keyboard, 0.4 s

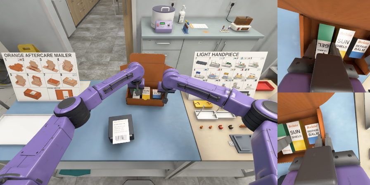R 155 570 497, 2 92 38, 100 0 -6, 12. L -14 589 521, 1 98 17, 100 0 -7, 50. Base. Head 0 49. Camera 629, 0 75 66, 100 0 0

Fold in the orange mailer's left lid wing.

R> x5 L> a12 r61 s1 i2 e1 l1 x8
